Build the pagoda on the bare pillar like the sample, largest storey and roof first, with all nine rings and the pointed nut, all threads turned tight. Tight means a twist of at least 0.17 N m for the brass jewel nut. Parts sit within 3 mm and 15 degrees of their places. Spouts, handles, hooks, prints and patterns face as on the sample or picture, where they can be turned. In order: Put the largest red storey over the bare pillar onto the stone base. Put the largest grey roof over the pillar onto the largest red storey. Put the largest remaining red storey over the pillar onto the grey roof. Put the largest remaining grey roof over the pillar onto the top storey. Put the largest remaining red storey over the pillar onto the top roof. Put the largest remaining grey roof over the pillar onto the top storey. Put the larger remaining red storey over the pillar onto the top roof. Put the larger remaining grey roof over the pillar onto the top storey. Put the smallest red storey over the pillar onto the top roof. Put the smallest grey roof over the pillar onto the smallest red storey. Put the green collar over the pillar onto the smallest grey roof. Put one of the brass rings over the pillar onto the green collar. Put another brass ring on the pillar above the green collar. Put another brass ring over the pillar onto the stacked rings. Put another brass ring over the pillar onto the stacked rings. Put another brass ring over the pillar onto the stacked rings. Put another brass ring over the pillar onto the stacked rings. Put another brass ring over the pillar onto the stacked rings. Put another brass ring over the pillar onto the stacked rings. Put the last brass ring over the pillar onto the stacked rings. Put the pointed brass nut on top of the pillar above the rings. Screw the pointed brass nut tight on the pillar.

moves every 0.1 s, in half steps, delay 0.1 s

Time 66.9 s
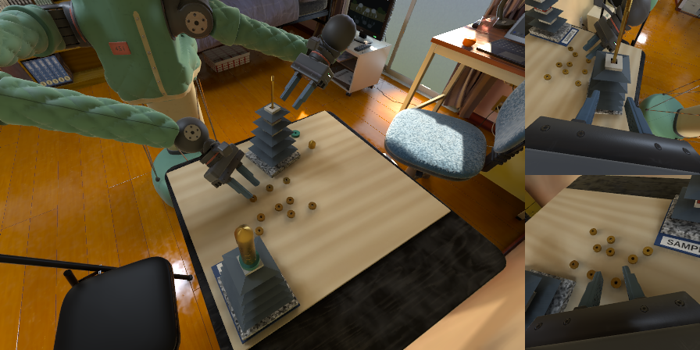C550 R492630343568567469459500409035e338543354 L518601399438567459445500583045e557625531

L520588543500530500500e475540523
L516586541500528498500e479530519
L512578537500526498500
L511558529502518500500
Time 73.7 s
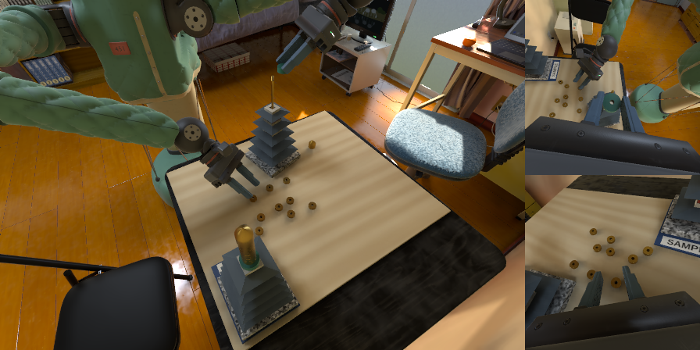C550 R491630343568567469459500409035e338543354 L511567388428567480473500596030e568543523

hold
hold
L498496506
hold
hold
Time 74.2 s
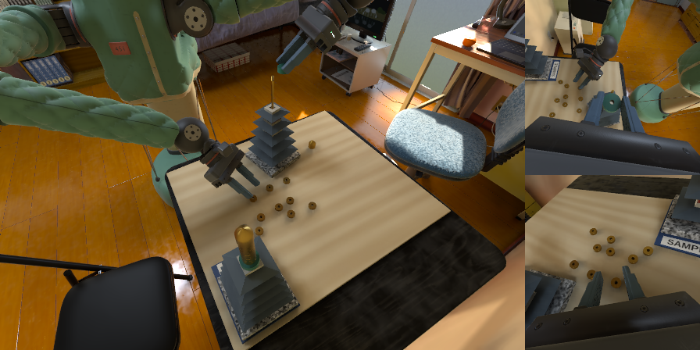C550 R492630343568567469459500409035e338543354 L511567388428567480473500596030e568544524

hold
R498508502 L488498501
R498522502 L476500499
R498534502 L468502496
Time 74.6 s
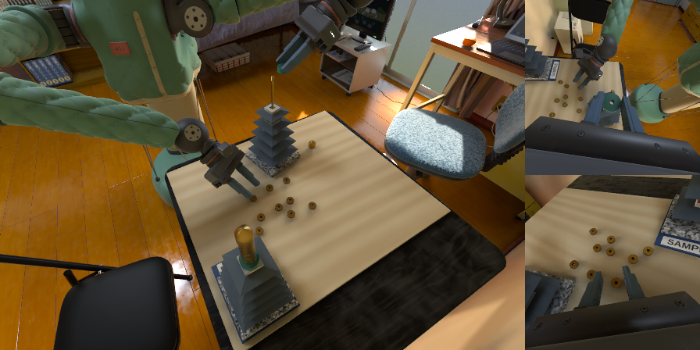C550 R492631343568567469459500409035e338543354 L510567388428567480473500596030e568543523

R498538502e516536497 L466500494
R498526504e516524499 L474498497
R498512504500500500480e516514501 L486498501
R498502502e512510501 L494502504
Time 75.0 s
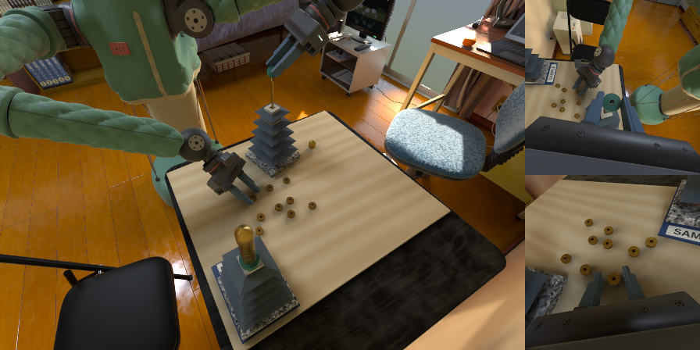C550 R492639343568567469459500409035e339550353 L504568386428567480473500596030e567538522

L496504504
L498504502
L498506502
hold
